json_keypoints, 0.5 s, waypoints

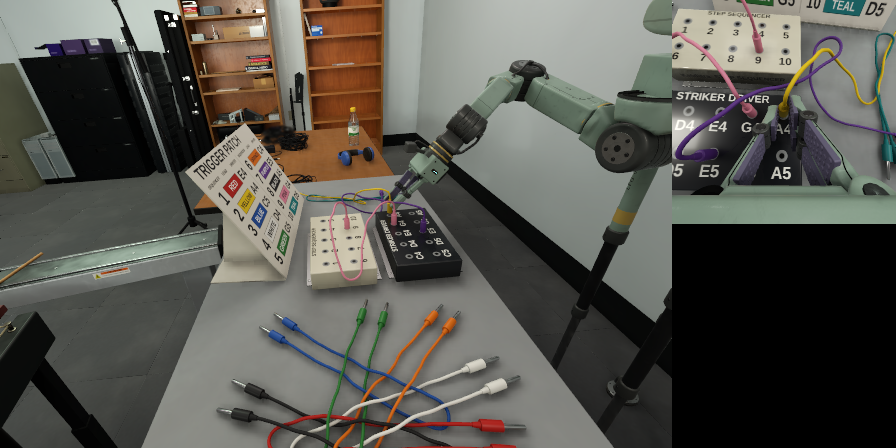R 744 56 86, 63 19 -75, 32 -95 3, 13. Base. Camera 712 815 447, 22 -84 -49, -97 -22 -6
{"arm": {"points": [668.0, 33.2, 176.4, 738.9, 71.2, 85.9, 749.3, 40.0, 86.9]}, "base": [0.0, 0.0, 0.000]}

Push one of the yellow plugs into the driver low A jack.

{"arm": {"points": [669.3, 33.6, 157.8, 741.0, 65.2, 66.4, 747.4, 45.9, 67.0]}, "base": [0.1, 0.0, 0.000]}
